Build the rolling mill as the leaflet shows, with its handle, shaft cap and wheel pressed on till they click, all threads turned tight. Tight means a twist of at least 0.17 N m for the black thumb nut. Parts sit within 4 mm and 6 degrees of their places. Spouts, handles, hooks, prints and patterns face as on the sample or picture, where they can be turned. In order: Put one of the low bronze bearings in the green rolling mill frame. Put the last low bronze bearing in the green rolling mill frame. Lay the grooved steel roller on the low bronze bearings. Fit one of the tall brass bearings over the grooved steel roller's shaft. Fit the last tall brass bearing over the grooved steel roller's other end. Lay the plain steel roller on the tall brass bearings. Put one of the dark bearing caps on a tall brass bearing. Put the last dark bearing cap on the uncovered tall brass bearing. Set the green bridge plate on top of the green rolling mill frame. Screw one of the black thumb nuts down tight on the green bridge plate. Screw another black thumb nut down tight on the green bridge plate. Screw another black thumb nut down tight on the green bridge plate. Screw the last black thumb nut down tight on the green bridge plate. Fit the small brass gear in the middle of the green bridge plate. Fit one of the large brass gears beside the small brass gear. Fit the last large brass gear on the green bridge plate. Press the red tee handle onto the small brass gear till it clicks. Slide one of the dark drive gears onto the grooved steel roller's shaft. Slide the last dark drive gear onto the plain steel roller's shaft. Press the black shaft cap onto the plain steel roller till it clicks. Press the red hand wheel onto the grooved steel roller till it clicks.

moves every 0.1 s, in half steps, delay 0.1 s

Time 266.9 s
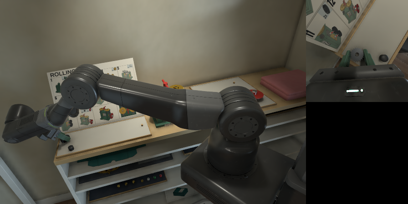C533 R383652420532587538577500436039e445562374

hold
hold
R506488500
R510474502499500501500
R527454505494502506500
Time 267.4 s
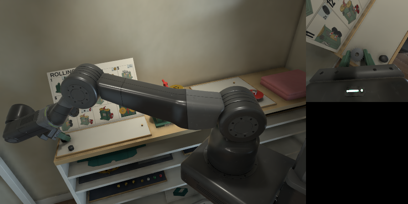C533 R384651421532587538577500436039e445562374

R554444510490506510500
R583442518484510515500
R606448521478512521500
R617450524477514522500
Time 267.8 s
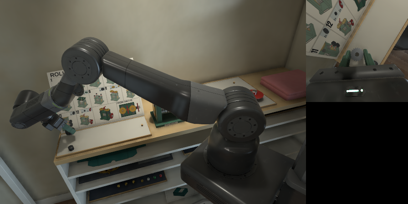C533 R394641423527591531574500433039e453541377

R620450524477514522500
R620450524477512522500
R618450526477512522500
R618450526478514523500
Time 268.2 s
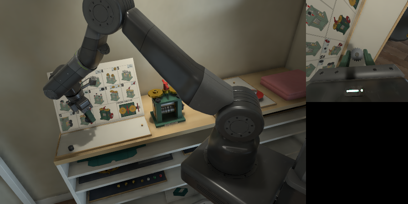C533 R419631428513598513568501426039e473514385

R615450526480514525500
R618448526480514525500
R617448527480512525500
R617450527481512526500
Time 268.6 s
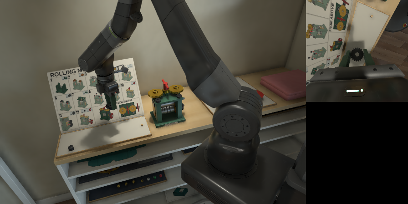C533 R444621434494600496560501420039e496497391

R614450527482512525500
R614448527482514525500
R615446528484514526500
R615446528484512529500
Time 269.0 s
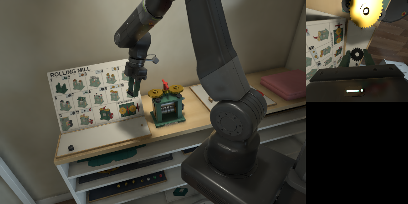C533 R469610440474595484552500414039e519488393

R615448528484512529500
R617456530485512528500
R618466529485512528500
R619486530485512528500
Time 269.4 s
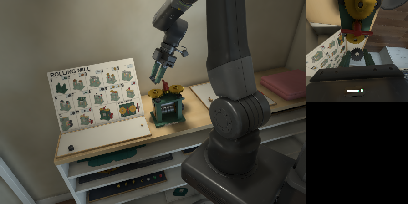C533 R494599447452585478543501410039e536484394

R618508531487512529500
R610532531487512529500
R597552527489512527500
R573580519492510524500
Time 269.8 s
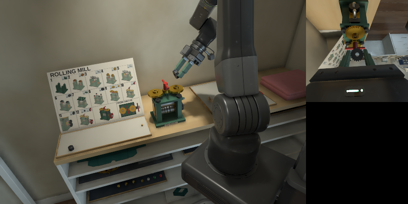C533 R519600453432569476534500406039e548488407

R549600511492508521500
R530612508492508518500
R518610505495508515500
R513586502498506510500
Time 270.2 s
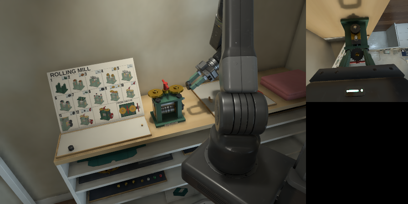C533 R531620457420555477527499404039e561504431

R507554499500502506500
R503524497500502503500
hold
R501498499500500500500
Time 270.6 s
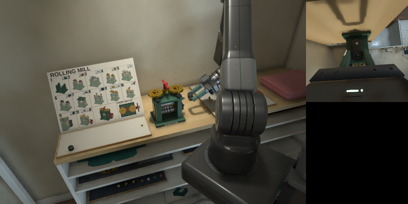C533 R533634457416550479525500403039e566516442

hold
R497498497
R490498496
R480498494
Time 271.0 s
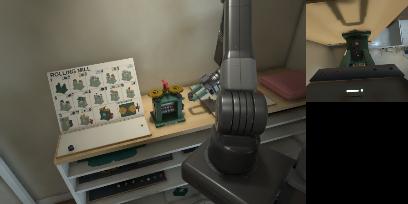C533 R533634458416550479525500403039e566516442

R469498491
R461498488
R459498486
R465498489
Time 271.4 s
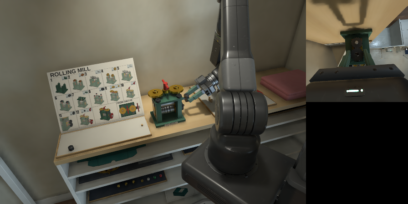C533 R527634456416550479525500403039e562515442

R473498492
R486498494
R494498497
R497498497
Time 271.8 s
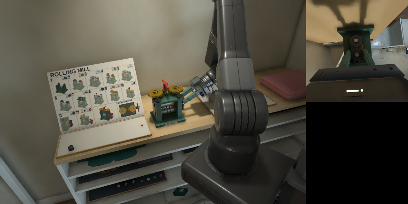C533 R521634455416550479525500403039e558514441

hold
hold
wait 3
R497498497
hold
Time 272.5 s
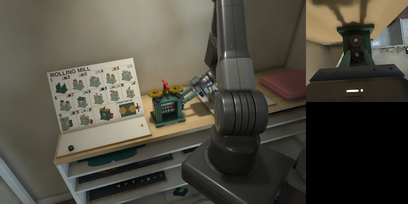C533 R521634454416550479525500403039e558514442

hold
hold
R500500497500500500511
hold
R500498497
